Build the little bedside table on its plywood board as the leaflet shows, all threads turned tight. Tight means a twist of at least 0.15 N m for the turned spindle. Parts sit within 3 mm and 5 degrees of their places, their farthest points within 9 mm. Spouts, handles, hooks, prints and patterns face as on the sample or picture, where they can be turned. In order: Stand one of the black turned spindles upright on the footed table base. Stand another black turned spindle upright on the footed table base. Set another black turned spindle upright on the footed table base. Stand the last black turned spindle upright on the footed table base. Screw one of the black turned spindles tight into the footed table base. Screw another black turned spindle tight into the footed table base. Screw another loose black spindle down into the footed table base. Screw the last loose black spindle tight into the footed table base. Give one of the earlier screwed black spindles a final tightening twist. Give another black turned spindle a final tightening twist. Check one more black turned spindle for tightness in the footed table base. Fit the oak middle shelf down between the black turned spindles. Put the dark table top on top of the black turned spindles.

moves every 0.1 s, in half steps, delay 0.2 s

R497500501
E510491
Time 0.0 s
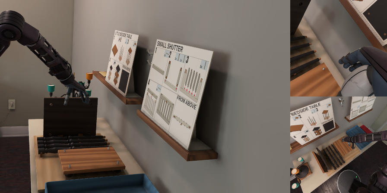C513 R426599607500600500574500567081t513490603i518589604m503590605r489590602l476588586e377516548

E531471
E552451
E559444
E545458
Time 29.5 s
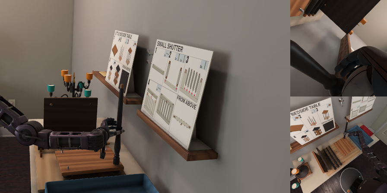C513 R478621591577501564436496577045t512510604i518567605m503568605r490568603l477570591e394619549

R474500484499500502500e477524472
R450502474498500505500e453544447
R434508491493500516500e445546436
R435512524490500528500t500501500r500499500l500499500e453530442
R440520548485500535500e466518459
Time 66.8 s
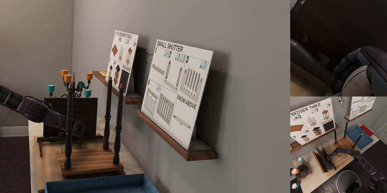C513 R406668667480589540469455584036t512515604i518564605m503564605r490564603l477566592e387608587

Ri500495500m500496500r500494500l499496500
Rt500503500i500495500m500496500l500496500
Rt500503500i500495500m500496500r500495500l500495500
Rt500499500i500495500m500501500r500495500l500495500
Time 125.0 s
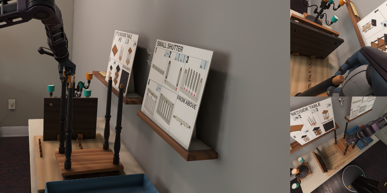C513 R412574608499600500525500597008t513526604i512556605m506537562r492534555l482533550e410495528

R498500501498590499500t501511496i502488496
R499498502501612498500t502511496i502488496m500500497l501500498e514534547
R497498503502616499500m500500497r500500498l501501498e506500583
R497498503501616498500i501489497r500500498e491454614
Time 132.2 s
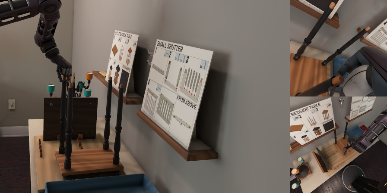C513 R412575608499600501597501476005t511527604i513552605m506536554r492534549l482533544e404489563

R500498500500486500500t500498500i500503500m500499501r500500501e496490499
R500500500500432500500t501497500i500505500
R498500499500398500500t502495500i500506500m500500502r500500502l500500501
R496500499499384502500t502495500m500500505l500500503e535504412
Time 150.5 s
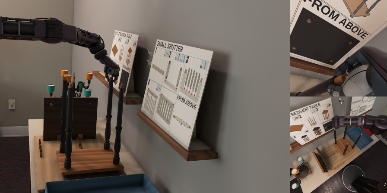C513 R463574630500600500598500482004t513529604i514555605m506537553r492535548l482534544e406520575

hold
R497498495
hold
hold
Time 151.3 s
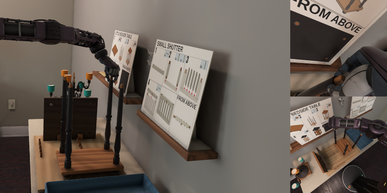C513 R463574630500600499595500468005t514529604i513555605m506538553r492535548l482535543e403522581

R501500498502406501500i500504500
R497500497502402501500i500501500
R496498499502400501500i500499500
R495498503502400501500
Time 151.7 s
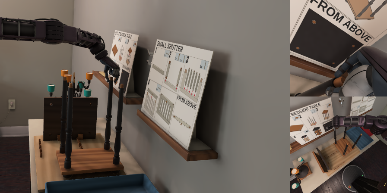C513 R464574630500600499600500506011t514524604i513558605m506538553r492535548l482535543e409520569

R495496503502400499500t499502499
R495498503502402499500t498504500i499496500m500499510r500498508l501498507
R498496501502404499500t499503500
R498498501500410500500t500498500i500496500
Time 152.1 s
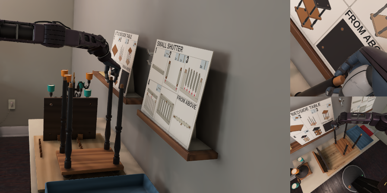C513 R464574630500600499575501566011t514524604i513557605m506538553r492535548l482535543e413523557

R497498503501438498500t500497500i501495500
Rt500504499i501496499
R496498501501494498500t500510498i501492498m500500498r500501498l500501499
Rt501516496i501489496m500500497r500500497l500500498
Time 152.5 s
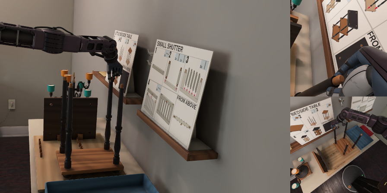C513 R464574630500600500529500596009t513524604i513554605m506536562r492533555l482533550e411528562

R496498499500502500500
R498498501500506500500i502488496m500500497r500500498l501500498
R498498501498532499500m500500497r500500498l501500498
R498498501498564499500t502513496r500500498e513476462
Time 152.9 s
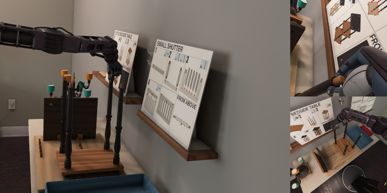C513 R464574630500600500526500597006t512526604i513553605m506537560r492534553l482533548e411528562

R496498501501586498500m500500497r500500498l500500498
R496500501502594499500
R497500503502598501500m500500497r500500498l500500498
R497498503502598501500
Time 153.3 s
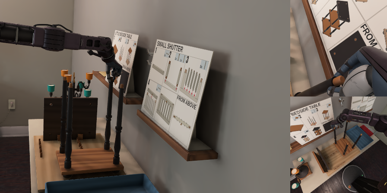C513 R464574630501600499558501582006t512526604i513553605m506537557r492534551l483533546e413524556

R497498503500598500500e479484559
R499498504500596500500m500501498r500501498l500501499
R499498502500598500500
R499498502500594500500
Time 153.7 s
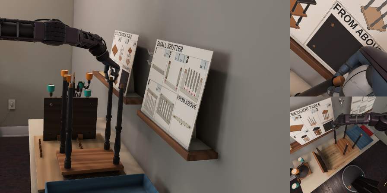C513 R464574630500600500595500531006t512526604i513552605m506537554r492533549l482533544e411520562

R498498501500568500500
R496498501500534500500
R496498501
Rt505514496r499501499l500501499
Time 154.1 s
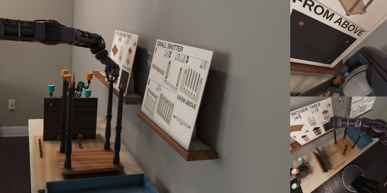C513 R464574630500600499596500473006t511526604i513552605m506538553r492534548l482534544e403522580

hold
hold
hold
Rt502512497i501490497r500501500
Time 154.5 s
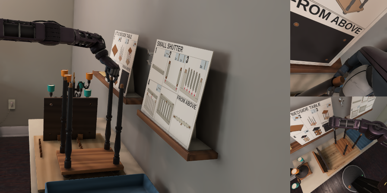C513 R464574630500600500595500469006t512526604i513552605m506538553r491535547l482535543e402523582

R499500504500492500500t501505499i500496499
R499500504500464500500t500499500i500501500r500499500
R499500504500432500500t500497500i500503500r500499500
R498500499500410500500t501495500i500504500
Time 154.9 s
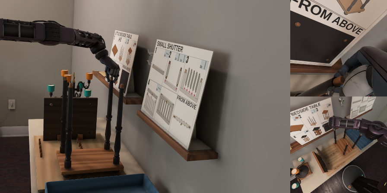C513 R464574631500600499596500472007t512525605i513553605m506538553r491536547l482535543e402523582

R497500497500404500500t501495500i500505500m500499504r500500503l500499503
R496498499502404501500m500500505r500499503
R494498500502404501500m500500505r500499506l501498503
R496498501500402500500m499500505l501499503
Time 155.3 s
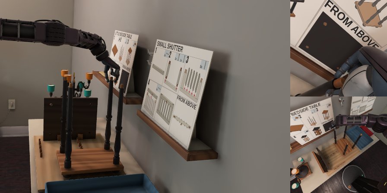C513 R464574631500600499596500529014t512520605i513558605m506537554r491535549l482534544e410521565

R498498499500404500500t500506500i500496500m499499505r500500505l501499504
R498500499500406500500
R498500501500408500500i500495500l500500502
R497500503501436498500t500505500i500495500
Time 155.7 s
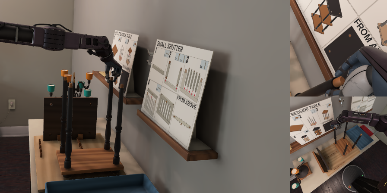C513 R464574630500600499559500581012t513522605i513557605m505536561r492534554l482533549e413525557

R495500505502468499500t500499500i500495500
R496500501501492498500i500495500
hold
R496500499498502499500t501509498i501496498
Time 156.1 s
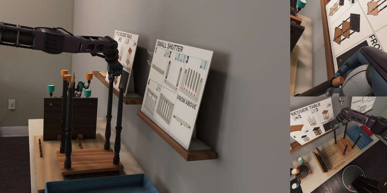C513 R464574631500600501526499597009t512523605i513552606m505536562r492534555l482533550e411528563

R496500501498504499500t501514497i501491497m500500498r500500498l500501498
R498498501498530499500t501517495i502487495m500500497l501500498
R498498501500562500500r500500497l501500498e515480461
R496498501500584500500m500500497l501500498
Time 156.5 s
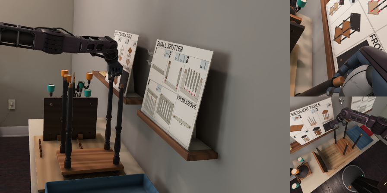C513 R464574631501600500528500596006t512525605i513552605m505536561r492534555l482533549e411528563

R496498501502594501500r500500498
R497498503502598501500m500500497r500500498l500500498
R497498503502598499500
R497498503501598498500t503514496m500500497r500500498l500500498
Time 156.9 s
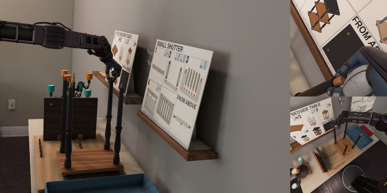C513 R464574630500600499574500567006t512526604i513552605m505537558r492534552l483533547e413523557

R497498503500596500500
R499498504500596500500t504514496m500500498r500500498l500501498
R499498504500592500500
R497498503500572500500t502508498i501494498
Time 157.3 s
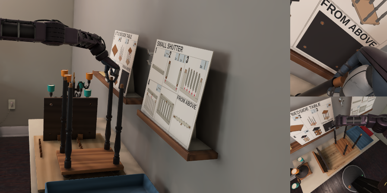C513 R464574630500600500600500509006t511525605i513551605m505537555r492534550l482533545e410521566

R495498503t500501500i500501500m500500501r500500501l500499501
R495498503500492500500t500498500i500503500
R496500499499450502500t501496500i500504500e541482437
R497500497499422502500t501494500i500506500m500500502r500500502l500500501
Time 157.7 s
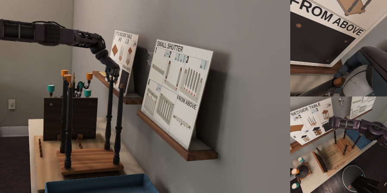C513 R464574631501600499596499471008t510524605i513553606m505537555r492533549l482533544e402524582

R495500495499408502500t501496500m500501503l500500503
R494498498502404501500t501498500m500500504l501500503
R496498501502402501500i500501500m500501503r500500502l501499502e524506430
R495498503502402501500t501500500m500500502l500500501
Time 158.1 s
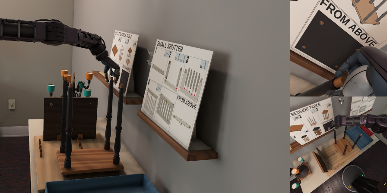C513 R464574631501600499598500522016t512519605i513559606m505537557r492533551l482533546e409521568

R498498501502402501500m500500502r500500502l500500502
R498498501502406501500t501506500i500494500m500499503r500500503l500500502
R500498500500408500500t500506500
R498498501500420500500i500494500
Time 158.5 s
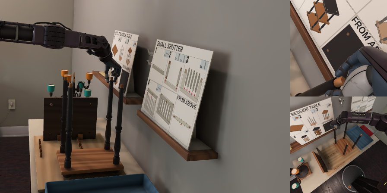C513 R464574631500600500564500576016t512519605i513560606m505537560r492533553l482532549e413523557

R495500503500452500500t500505500i500494500
Rt500500499i500494500
Rt500503499i500497499
Rt501509497i501493497m500500499r500501499l500501500
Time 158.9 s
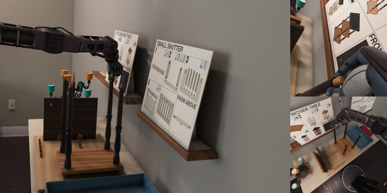C513 R464574631500600500526500596008t512524605i513553606m505536562r492533555l482532550e411528563

R496500499501502498500t502514496i502489495m500500497r500500497l501501498
R498498501501516498500t502515495i502487495
R498498501500546500500t502514496m500500497
R498498501500574500500m500500497r500500498l500500498e514472464
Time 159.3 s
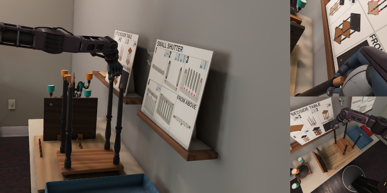C513 R464574631500600500527500596006t512525604i513552605m505536560r492534554l482533549e411528563

R496498501500590500500r500500498
R495498503500596500500m500500497r500500498l500500498
R495498503500598500500r500500498l500500498
R497498503501598498500
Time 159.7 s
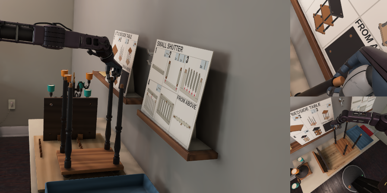C513 R464574630500600499569500573006t512525604i513552605m505536557r492533551l482533546e413524557

R497498503501598498500m500500498r500500498l500501498
R497498503500596500500
R497496503500592500500
R497498503500586500500m500501498r500501499l500501499
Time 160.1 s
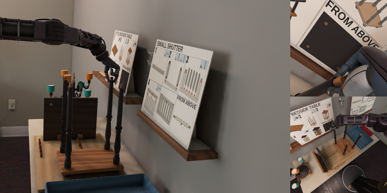C513 R464574630501600499599500516006t512525604i513552605m505537555r492533549l482534544e411520565

R496498501500558500500
hold
hold
Rt504514496r499501499
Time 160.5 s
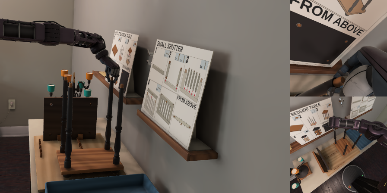C513 R464574631500600499595499470007t511525604i513552605m505537553r492534548l482535543e402523582

hold
R495498503
Rt502511497i501491497r500501500
R498498501t501503499i501497499r501500500
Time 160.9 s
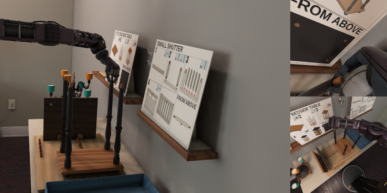C513 R464574630500600499595500469007t512525604i513552605m505538552r491535547l482535543e401523583

R499500502500492500500t500499500i500501500
R499500502500466500500t500496500i500503500r500499500
R498500501500436500500t501495500i500505500
R497498497502416501500
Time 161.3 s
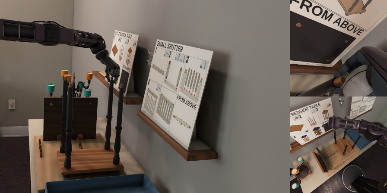C513 R464574631500600499596500473009t512524604i513553605m505538552r492535547l482535543e401523583

R497498495502408501500i500503500m500499504r500500503l500499501
R497498497502404501500i500502500m500498506r500499503l500498504
R496498501500404500500m500498506r500500506l500499503e517508438
R496498501500402500500m500500505
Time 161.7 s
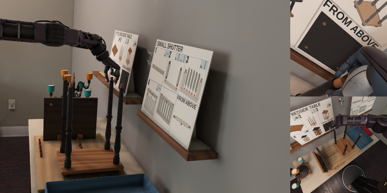C513 R465574631500600499596500528015t513520604i513558605m505537554r492534549l482534544e410522566

R498498501500402500500t500503500i500497500m500501505r500500505l501499504
R498500499502406501500t500505500i500496500
R500498500500410500500i500496500
R498500501501432498500t500504500i500496500
